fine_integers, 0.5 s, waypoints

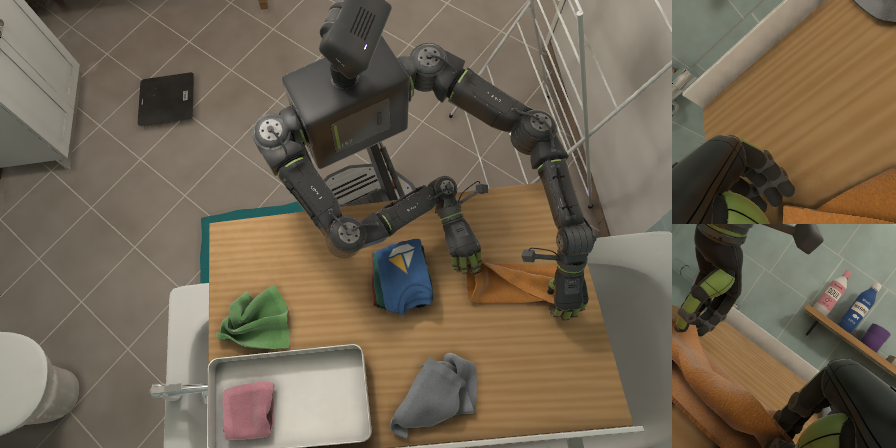R 517 119 885, 57 -3 -82, 81 -13 57, 0, tips 17 37 124, 22 52 126, 8 50 127, -13 47 122, -28 49 109. L 683 252 880, -8 3 -100, -93 35 8, 31, tips 15 -24 124, 21 -70 125, 4 -70 125, -13 -70 122, -27 -72 109. Base. Camera 805 -252 2248, -38 6 -92, 41 90 -11
51736,11920,88487,19998,17461,5981,0,1651,3735,12449,2162,5174,12608,780,5006,12660,-1279,4654,12188,-2780,4874,10923,68253,25189,88019,17675,-25396,-1048,3066,1503,-2405,12441,2094,-6982,12496,423,-6959,12540,-1276,-6987,12191,-2736,-7167,10933,0,0,0

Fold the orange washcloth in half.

51727,11918,88494,19997,17457,5984,0,2053,7613,10291,1852,2873,11487,474,3706,11944,-1279,4649,12189,-2773,4871,10923,68132,25237,87984,17682,-25397,-1048,1884,1509,-3120,12443,2094,-6438,12498,424,-6231,12545,-1277,-6110,12197,-2748,-6436,10937,4,2,-1
